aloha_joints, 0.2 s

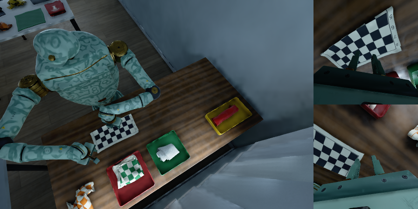R joints 110 37 -117 104 -109 80 -5, 485 -183 82, -4 1 -100, 71 -70 -3, 35. L joints 79 17 -83 115 107 -118 90, 388 9 87, 5 -5 -100, 71 71 0, 35. Torso joints 255. Base. Camera 757 117 1005, -37 21 -91, 50 87 0
[1.379, 0.304, -1.453, 2.014, 1.872, -2.065, 1.564, 0.32, 1.926, 0.654, -2.051, 1.818, -1.896, 1.396, -0.082, 0.32, 0.255, 0.000, 0.000, 0.000]

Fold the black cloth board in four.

[1.407, 0.222, -1.510, 2.007, 1.857, -2.048, 1.793, 0.32, 1.925, 0.639, -2.050, 1.815, -1.919, 1.425, 0.059, 0.32, 0.256, 0.000, 0.000, 0.000]
